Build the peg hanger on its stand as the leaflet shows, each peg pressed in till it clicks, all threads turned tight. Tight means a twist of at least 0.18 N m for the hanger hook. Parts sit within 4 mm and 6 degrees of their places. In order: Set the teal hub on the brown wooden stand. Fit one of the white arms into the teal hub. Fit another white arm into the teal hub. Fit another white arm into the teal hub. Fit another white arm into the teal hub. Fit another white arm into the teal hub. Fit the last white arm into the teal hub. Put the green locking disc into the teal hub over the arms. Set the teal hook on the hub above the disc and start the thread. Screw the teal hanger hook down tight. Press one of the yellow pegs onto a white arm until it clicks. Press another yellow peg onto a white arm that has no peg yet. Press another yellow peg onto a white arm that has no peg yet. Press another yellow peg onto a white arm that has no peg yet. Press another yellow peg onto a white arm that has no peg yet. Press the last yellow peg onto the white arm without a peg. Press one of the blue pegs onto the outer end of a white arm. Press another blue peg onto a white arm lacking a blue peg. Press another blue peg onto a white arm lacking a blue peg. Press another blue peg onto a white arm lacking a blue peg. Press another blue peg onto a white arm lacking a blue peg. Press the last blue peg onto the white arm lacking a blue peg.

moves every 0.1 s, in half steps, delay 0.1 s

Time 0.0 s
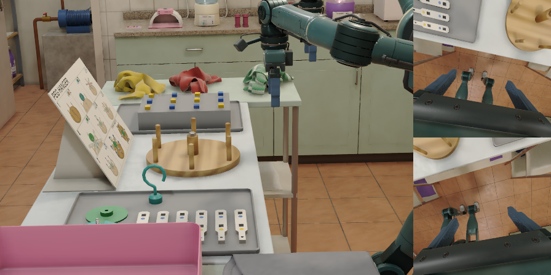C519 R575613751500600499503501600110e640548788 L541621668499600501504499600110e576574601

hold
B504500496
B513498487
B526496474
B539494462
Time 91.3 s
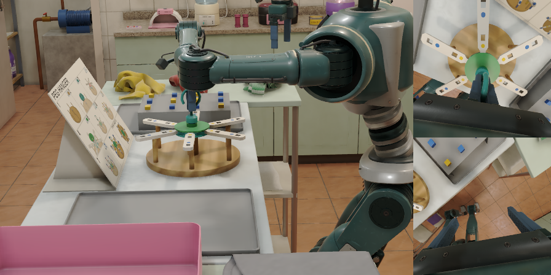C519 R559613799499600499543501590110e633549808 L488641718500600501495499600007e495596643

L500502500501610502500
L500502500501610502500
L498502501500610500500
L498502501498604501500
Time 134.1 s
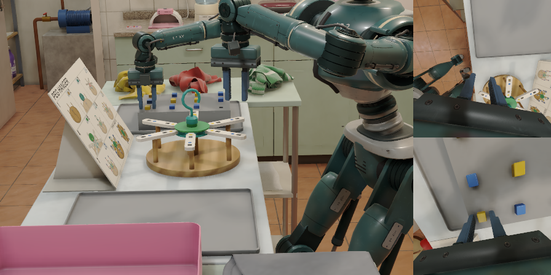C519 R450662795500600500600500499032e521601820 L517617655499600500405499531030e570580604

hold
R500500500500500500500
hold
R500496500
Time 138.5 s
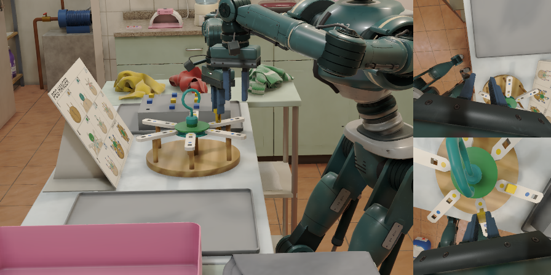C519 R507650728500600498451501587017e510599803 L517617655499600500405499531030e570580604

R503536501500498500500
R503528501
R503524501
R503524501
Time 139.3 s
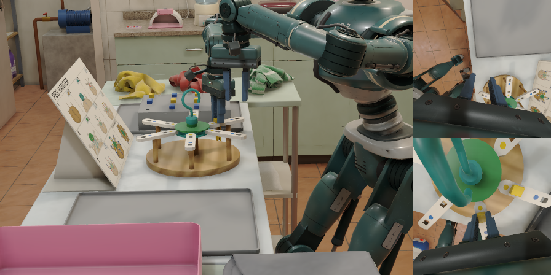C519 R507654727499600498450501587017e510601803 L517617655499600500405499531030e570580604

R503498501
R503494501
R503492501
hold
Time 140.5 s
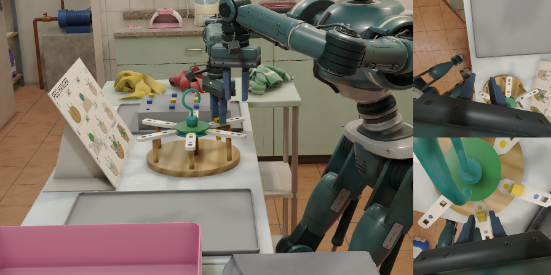C519 R507654728500600498450501587032e510601803 L517617656499600500405499531030e570580604

R500486500e499488498
R499470503500502500500e499480498
R497462514500510500500
R494464532500522500500
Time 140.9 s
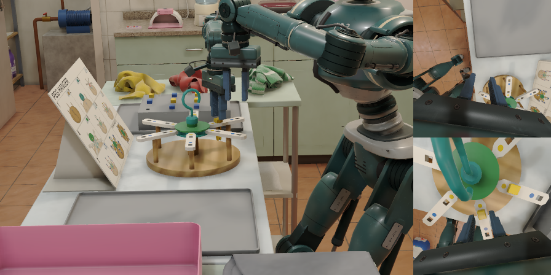C519 R507648729500600498453501588032e510598804 L517617655499600500405499531030e570580604

R488480561500542500500
R484500589500562500500
R479512613499578498500
R476514627501590497500
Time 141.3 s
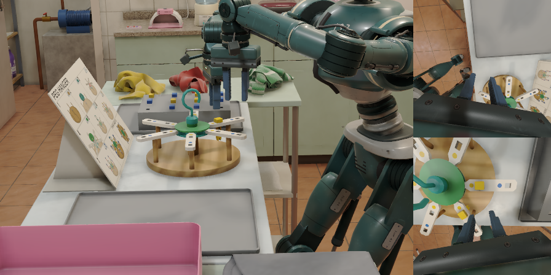C519 R503647747499600498494502600032e521597820 L517617655499600500405499531030e570580604

R475514632501594497500
R473514633502594499500
R474516635502594499500
R474516635502594499500
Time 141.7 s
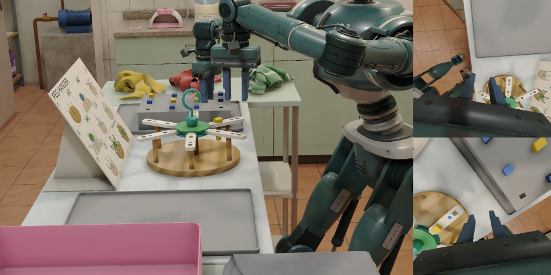C519 R498650775500600499561501580032e541596837 L517617655499600500405499531030e570580604

R475514632503592501500
R475514629503590501500
R477512617501582502500
R481510600500570500500
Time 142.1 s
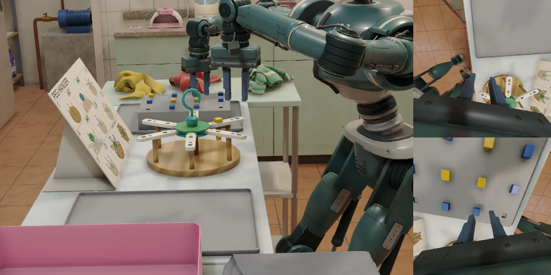C519 R493653803500600499597500525032e555594844 L517617655499600500405499531030e570580604

R486508569502548499500
R493506542503530501500
R497502518501514502500
R499500505
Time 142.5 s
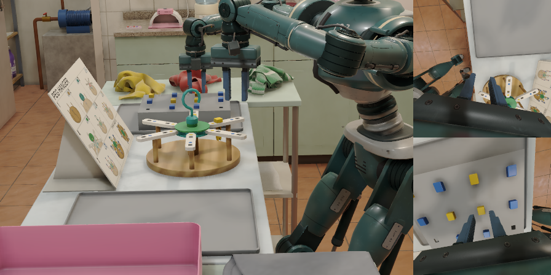C519 R491654814500600500600500499032e558593845 L517617655499600500405499531030e570580604

hold
hold
hold
hold
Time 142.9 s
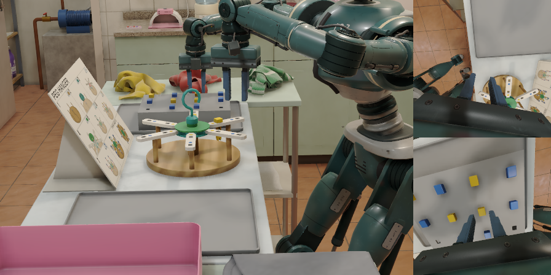C519 R491654814500600500600500499032e558593845 L517617655499600500405499531030e570580604

R501500497
hold
hold
hold
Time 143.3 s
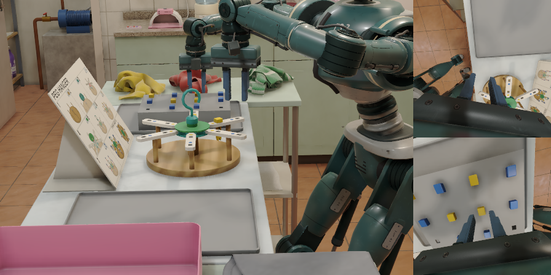C519 R491654813500600500600500499032e558593845 L517617655499600500405499531030e570580604

R498508501
R498518501
R498526501
R500528500500502500500
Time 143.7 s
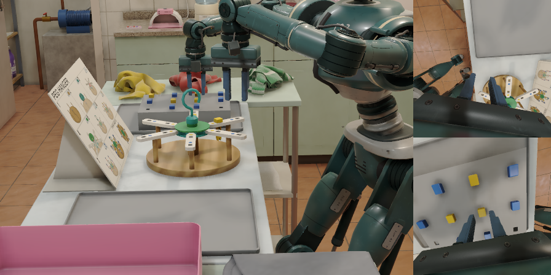C519 R490657814500600500600500499032e558593845 L517617655499600500405499531030e570580604

R500526500
R500520500
hold
R501504502500500500468
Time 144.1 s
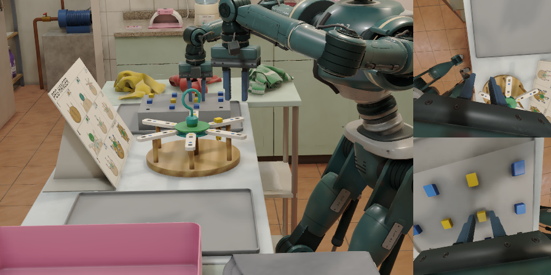C519 R490662813500600500600500498032e557593845 L517617655499600500405499531030e570580604

hold
hold
hold
R500498500
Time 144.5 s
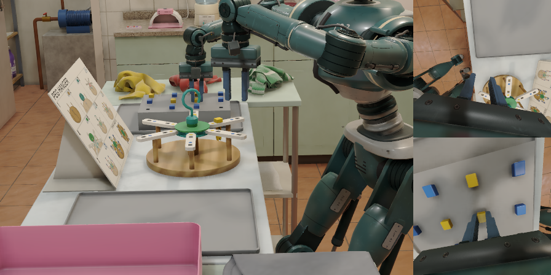C519 R490662814500600500600500498017e557593845 L517617655499600500405499531030e570580604

R500486500
R499468498
R499440498
R499416498e504504502
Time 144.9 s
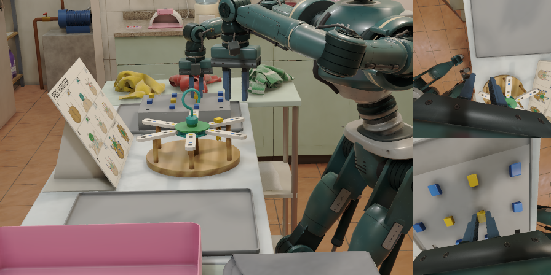C519 R490655814500600500600500498017e558593845 L517617655499600500405499531030e570580604

R501402490502496499500
R504404472502492499500
R508414439500484500500
R512428411499476498500
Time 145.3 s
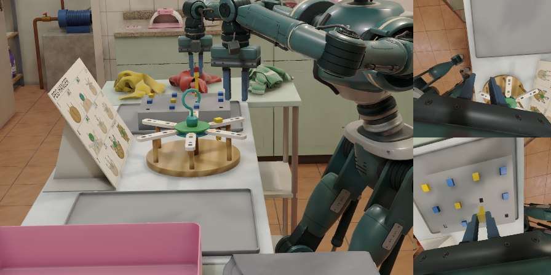C519 R491635807499600500600501505017e555594844 L517617656499600500405499531030e570580604

R515438393501470497500e435498474
R516442383500466500500e425492466
R518442379500466500500e420484457 Le502496499
R519442381500466500500
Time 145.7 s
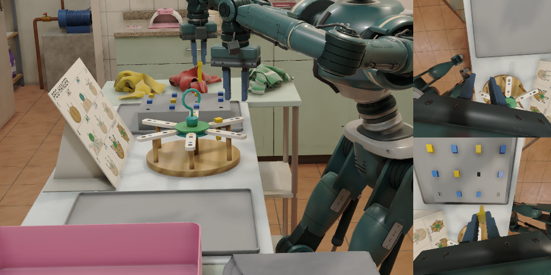C519 R495622782500600500596500528017e540592837 L517617656499600500405499531030e570580604

R518442382500468500500
R518446382499468498500e419466427
R517444380499466498500e432438422
R518442382500466500500e447418420
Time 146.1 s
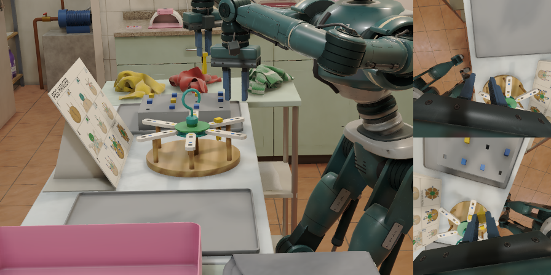C519 R499609757500600501586499551017e522584821 L517617656499600500405499531030e570580604

R518442382498466501500e462410418
R518444382497468499500e474408411
R517450380499466498500e483410403
R517460380500466500500e482434396
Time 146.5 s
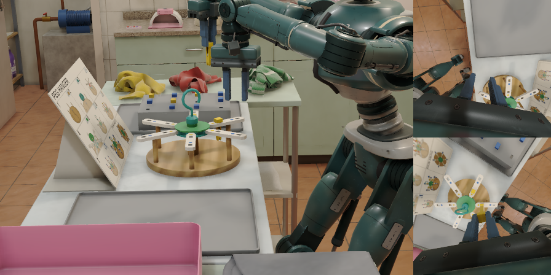C519 R503597731501600501570499571017e516564801 L517617656499600500405499531030e570580604

R516486387498468501500e481466402
R516516402498472501500
R510546428500480500500
R507568449497486499500
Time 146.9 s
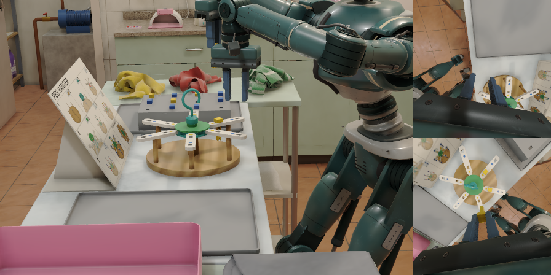C519 R506599710500600501554499584017e512560783 L517617655499600500405499531030e570580604

R504582472497490499500
R502586487
R501588495500498500500e486534499
R499588498
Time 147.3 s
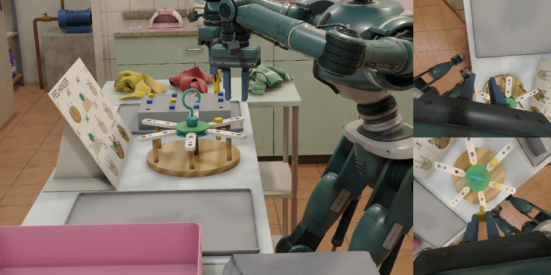C519 R507617706500600500551500586017e508568780 L517617656499600500405499531030e570580604

R500586500
R501582502
R501564502
R500542500
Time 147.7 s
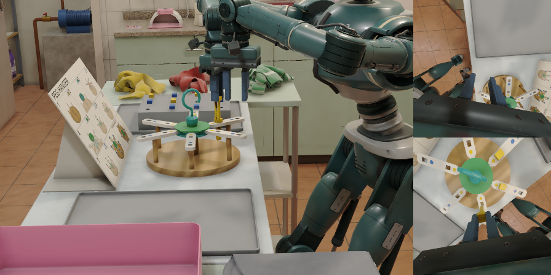C519 R507634706500600501551499586017e505576781 L517617655499600500405499531030e570580604

R500520500
hold
hold
hold
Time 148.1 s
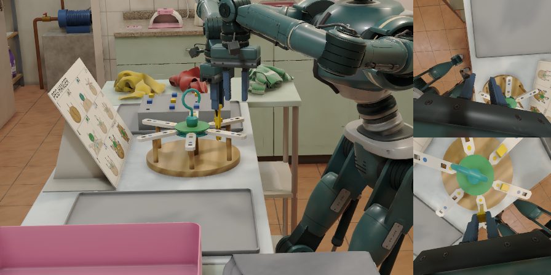C519 R507637706500600500551500586017e505577781 L517617655499600500405499531030e570580604

hold
hold
R498498501
hold
